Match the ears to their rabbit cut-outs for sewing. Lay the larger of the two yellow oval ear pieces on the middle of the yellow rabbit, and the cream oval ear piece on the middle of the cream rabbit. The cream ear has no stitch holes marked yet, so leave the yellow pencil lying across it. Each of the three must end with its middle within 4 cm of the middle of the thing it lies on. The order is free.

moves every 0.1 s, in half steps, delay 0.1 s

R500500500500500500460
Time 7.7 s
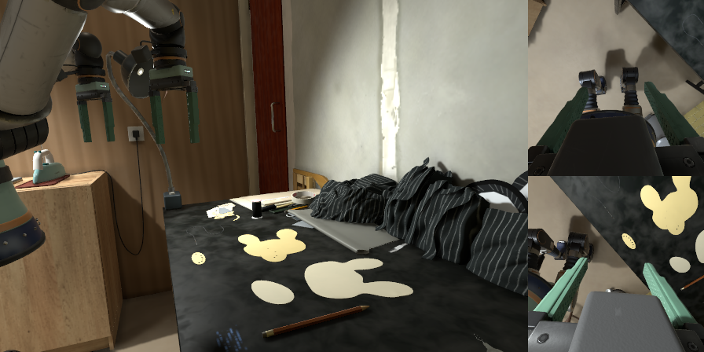C509 R456507419500600500590499455080e449454348 L391506466499600499590500456080e327464491

R510510497500496500460
R525524492500492500460
R544540486500488500460
R558554482500482500464
R566564480500478500500
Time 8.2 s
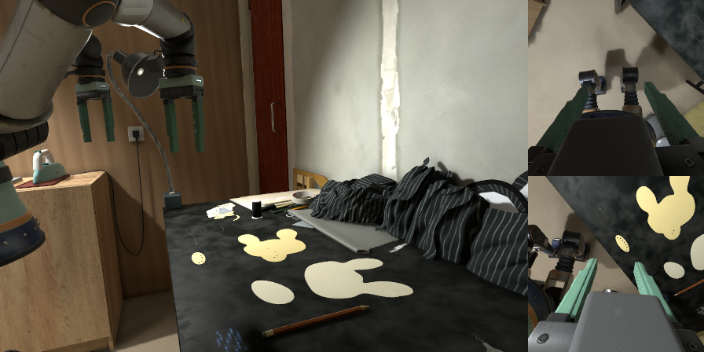C509 R463514417500600500592500462047e451459347 L391506466500600499590500456080e327464491

R570566479500478500500
R577570477500476498500e511532493
R577570477500476498500
R577572477500476498500
R574570479500476498500
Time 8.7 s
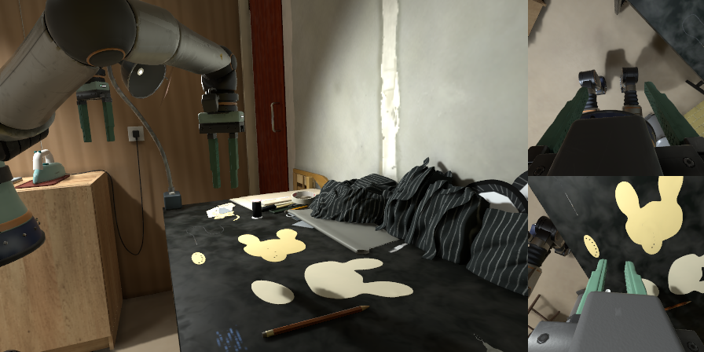C509 R482532411499600500598501483025e456471345 L391506466500600499590500456080e327464491

R577572477500476498500
R572574479500476498500
R560574482500478498500
R544572486500482498500
R525564492500486498500
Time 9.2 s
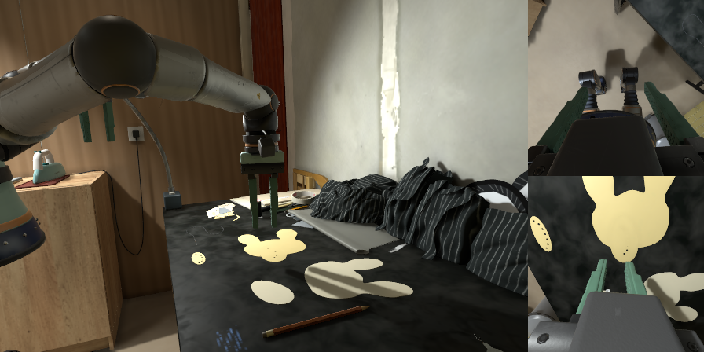C509 R500552405499600500600501504025e460479347 L391506466500600499590500456080e327464491

R510550497500488498500
R502532500500492500500
hold
R500502500
hold
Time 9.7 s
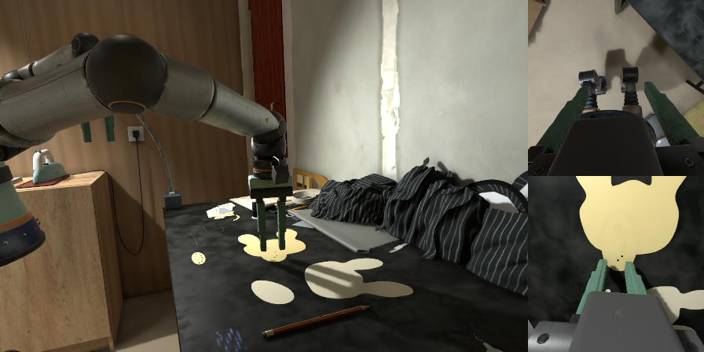C509 R503561404500600500599500512025e462484349 L391506466500600499590500456080e327464491

hold
R502502500
R502508500
R502512500
R502512500
R502510500
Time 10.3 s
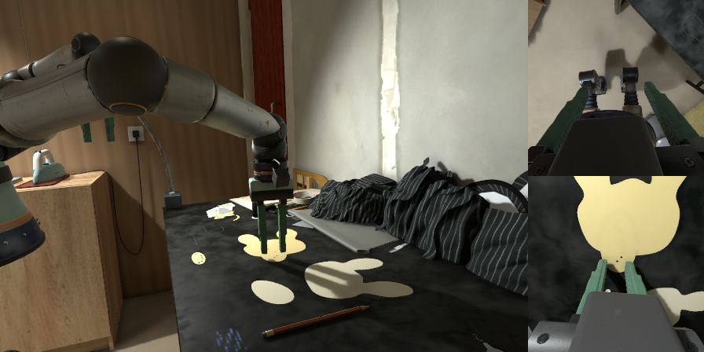C509 R503563404500600500599500512025e462484349 L391506466500600499590500456080e327464491

R502510500
R500512500
R500512500
R500512500
R500512500
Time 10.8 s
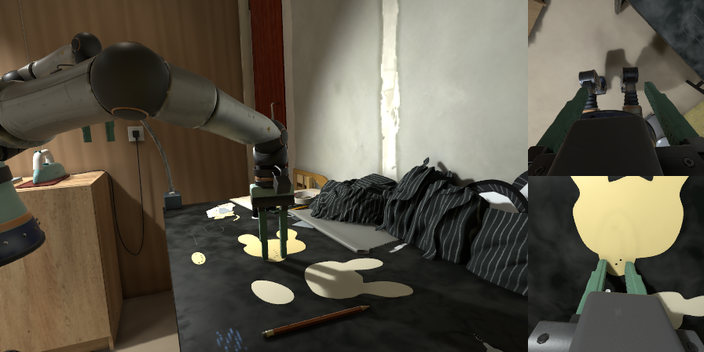C509 R503566404500600500599500512025e463486350 L391506466500600499590500456080e327464491

R500500500
hold
hold
hold
hold
hold
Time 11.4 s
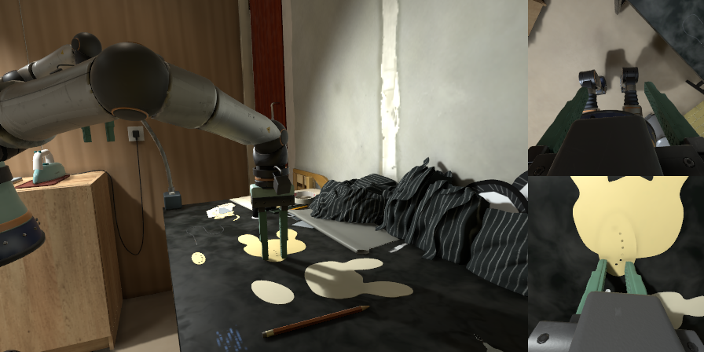C509 R503566404500600500599500512025e463486350 L391506466500600499590500456080e327464491

R500510500
R500518500
R498518500
R498518500500500500490
R498518500500500502490
R498518500498500502490
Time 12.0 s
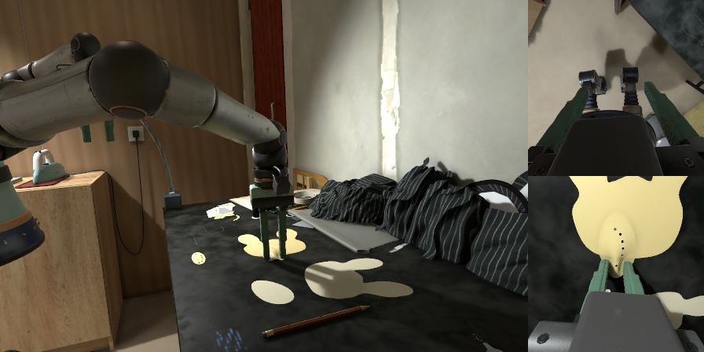C509 R503566405501600501599499512016e463486350 L391506466500600499590500456080e327464491

R500518500498500502492
hold
R498518498500498500497
hold
R496518498500500502505
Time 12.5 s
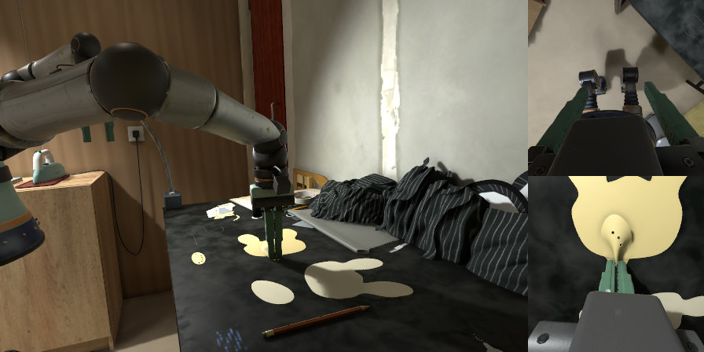C509 R504566405501600501599499512002e463486350 L391506466500600499590500456080e327464491

hold
R496518498498500502497
hold
hold
R502502500500500500505
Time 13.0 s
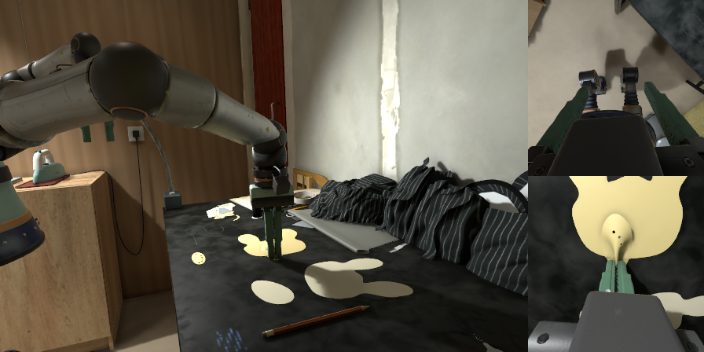C509 R504566405501600500599499512002e463486350 L391506466500600499590500456080e327464491

hold
hold
hold
hold
R500490500
R500476502
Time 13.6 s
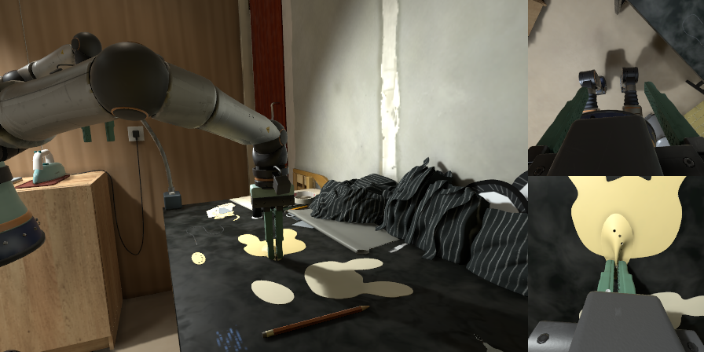C509 R504566405501600500599499512005e463486350 L391506466500600499590500456080e327464491

R501466506
R501464510
R501476508
R500492504
hold
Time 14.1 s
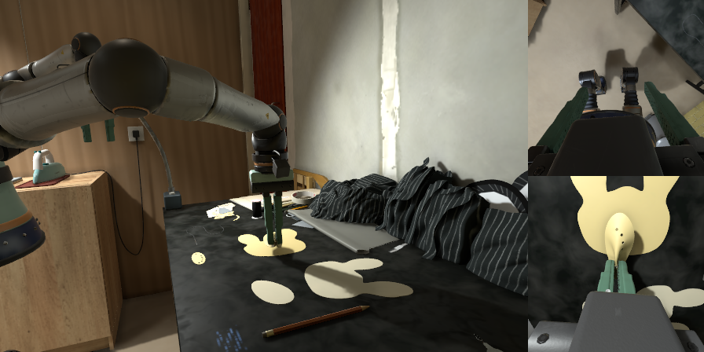C509 R504559406501600501599499512004e462485349 L391506466500600499590500456080e327464491

hold
R500500516
R501502534
R501508546
R502514544
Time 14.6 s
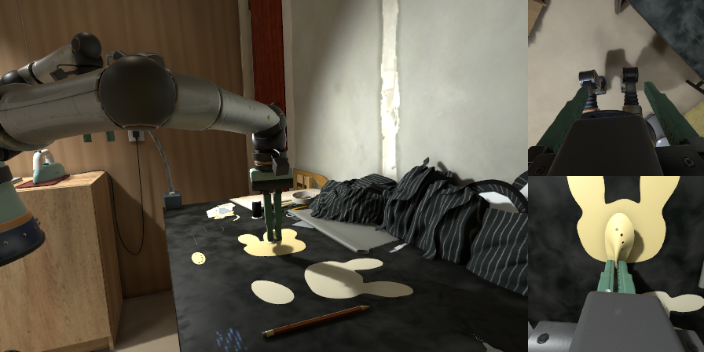C509 R504559411501600500599499512004e464489351 L391506466500600499590500456080e327464491

R501522530
R501526512
R500516504
hold
hold
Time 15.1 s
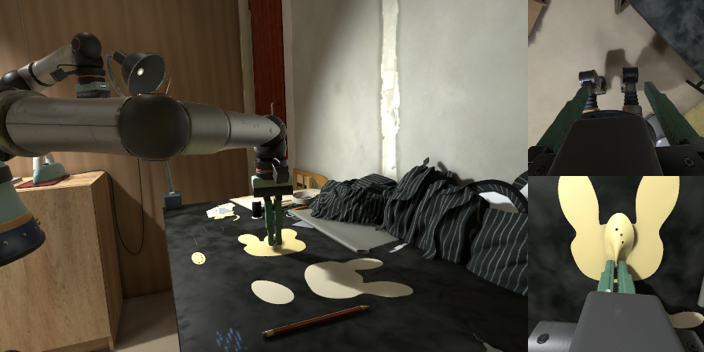C509 R504564417501600500599499511004e466499356 L391506466500600499590500456080e327464491

hold
R500502498
R500506500
R500510500
R500512500
R500512500
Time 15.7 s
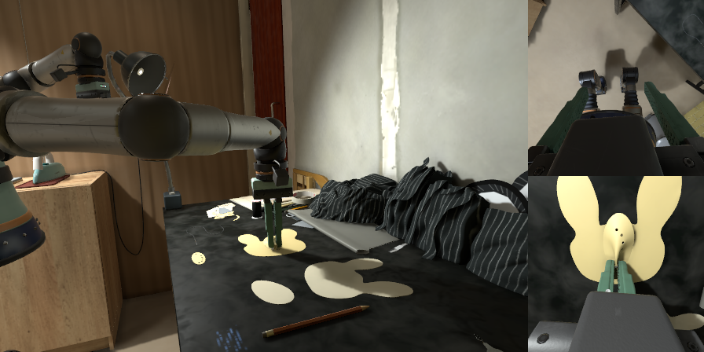C509 R504565417501600500599499512004e466500356 L391506466500600499590500456080e327464491

R500512500
R500500500
hold
hold
hold
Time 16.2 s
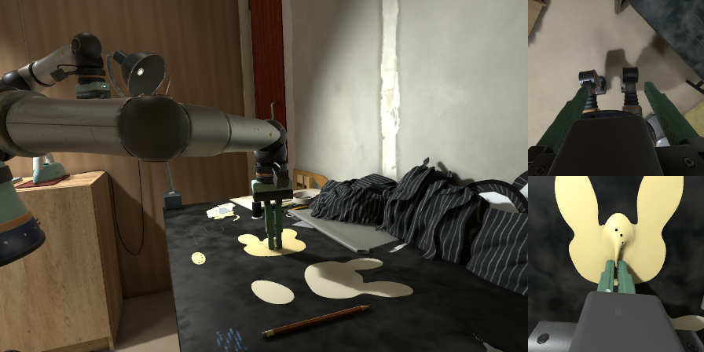C509 R504566417501600500599499512004e466500356 L391506466500600499590500456080e327464491

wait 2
R500498500500500500521
R500496500
R500492500
R500490500
hold
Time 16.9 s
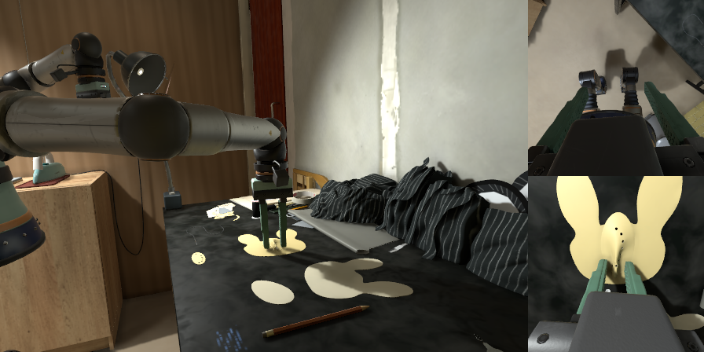C509 R504565417501600500599499512026e466499356 L391506466500600499590500456080e327464491

R500498500
hold
hold
R500476498500512500500
R499454494500526500500
R496446476500534500500
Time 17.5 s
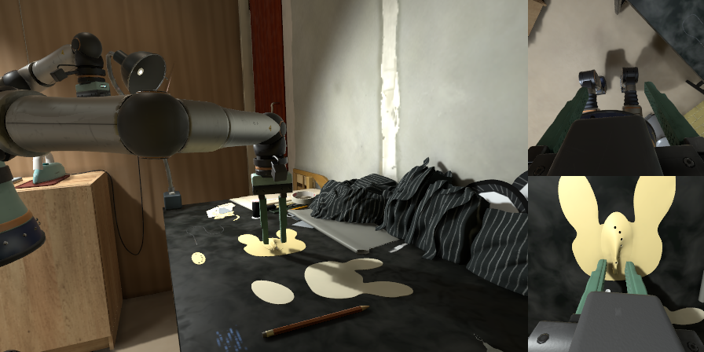C509 R504561416501600500600499506026e466499356 L391506466499600499590500456080e327464491

R496454455500536502500
R494470439500536502500
R493486433500538502500
R491494429500538500500
R491498427500538500500
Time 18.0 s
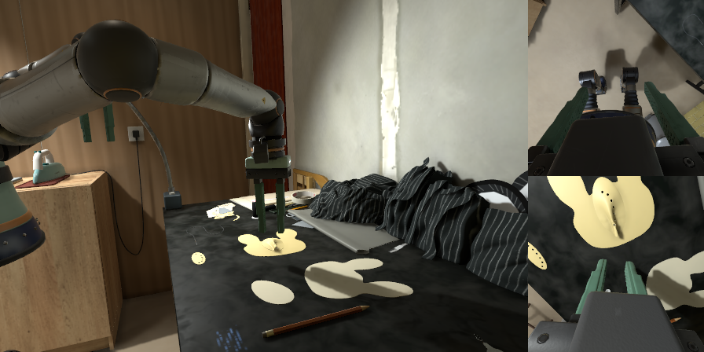C509 R502552402501600500596499472026e461480348 L391506466499600499590500456080e327464491

R491500429500538502500
R493502429500538502500
R493504429500536502500
R493510429500536500500
R492524439500536500500
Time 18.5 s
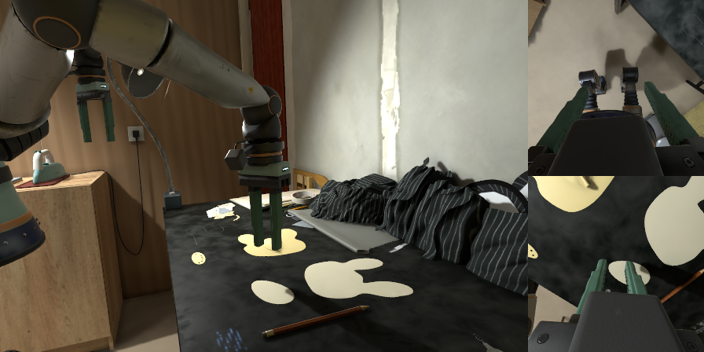C509 R500553383500600500580500440026e451467340 L391506466499600499590500456080e327464491

R493538449500536500500
R497544470498532502500
R499540488498524502500
R500526498500512500500
R500510502500504500500
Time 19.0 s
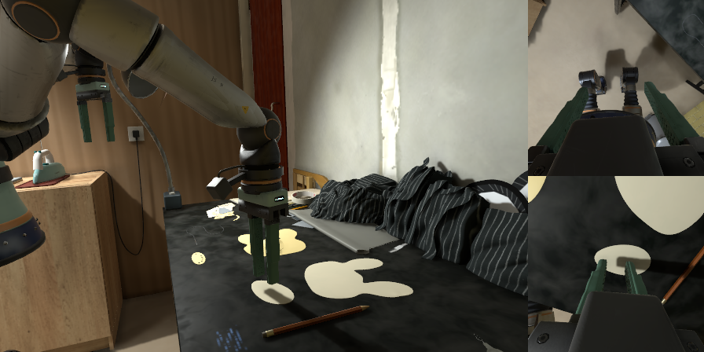C509 R499562374500600500560500420026e449466339 L391506466500600499590500456080e327464491

hold
hold
hold
R500504500
R500510500
R500512500
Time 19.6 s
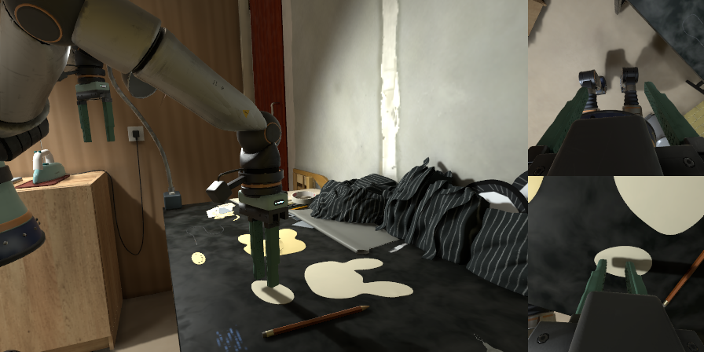C509 R499563374500600500560500420026e450466339 L391506466500600499590500456080e327464491

R500512500
R500512500
R500512500
R500510500
R500500500500500500497
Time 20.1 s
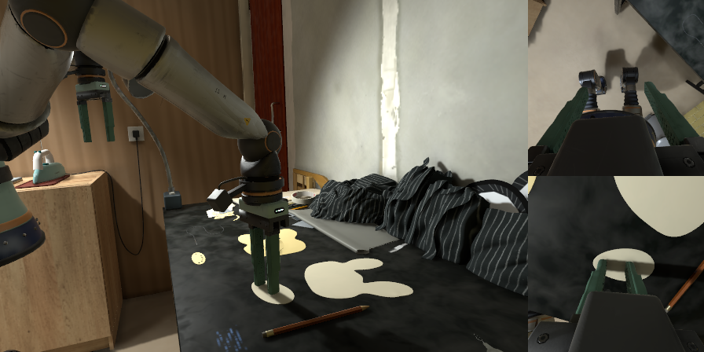C509 R499566374500600500560500420025e451467339 L391506466500600499590500456080e327464491

hold
hold
hold
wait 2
R500510500500500500503
R500518500
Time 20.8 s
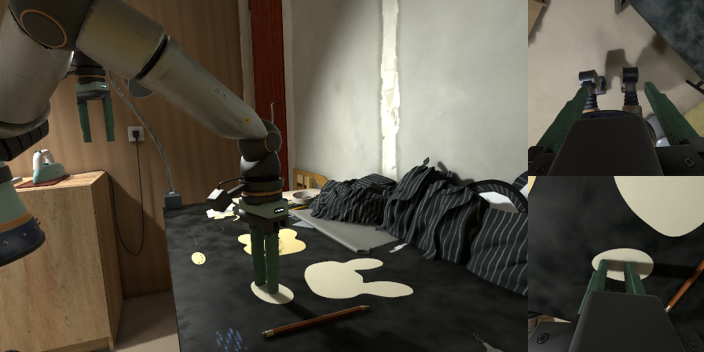C509 R499566374500600500560500420022e450467339 L391506466500600499590500456080e327464491

hold
R498518498500500502490
R498518498500500502490
R498518500500500502490
R498518500500500502492
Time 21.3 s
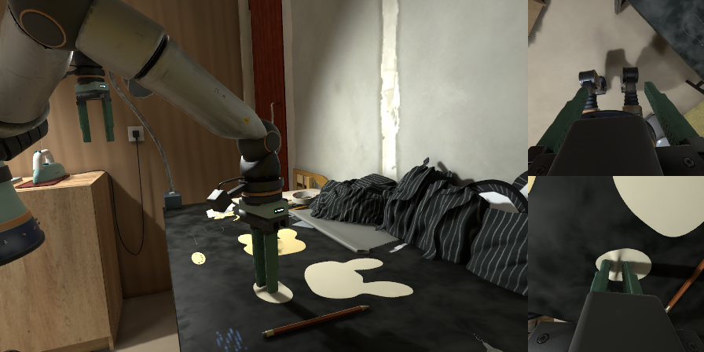C509 R499566374501600500560500420016e451468339 L391506466500600499590500456080e327464491

hold
R496518500500500502497
hold
hold
R496514500
R496496500
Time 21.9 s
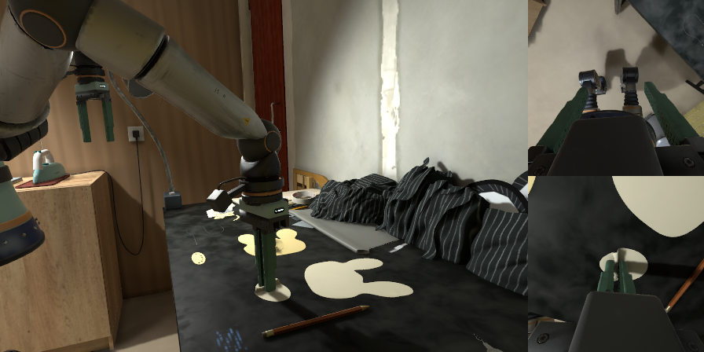C509 R499566374501600500559500420005e451468339 L391506466500600499590500456080e327464491

R496476500500498502509
R500472500500498500490
R500486500500500500497
hold
R502500500500500500503
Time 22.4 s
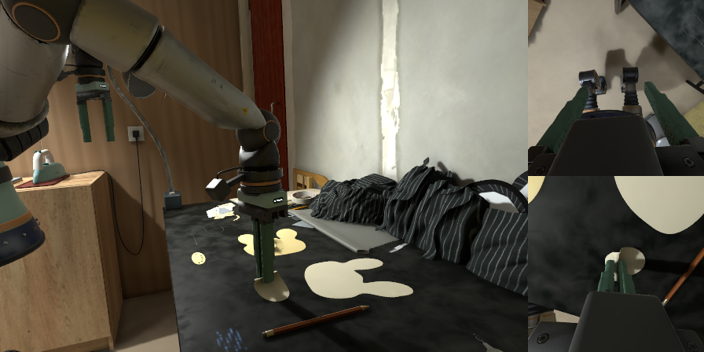C509 R499562374500600500560500420004e449466339 L391506466500600499590500456080e327464491

R500500500
hold
hold
R502480500 L500500500
R506460503500502500500
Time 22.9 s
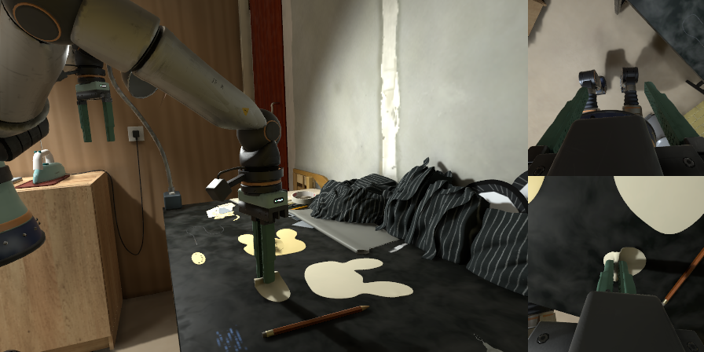C509 R499562374500600500560500420006e449466339 L391506466500600499590500456080e327464491

R527452509500508500500
R551460515500512500500
R572476521500514500500
R586490527500514500500
R590504529500514500500
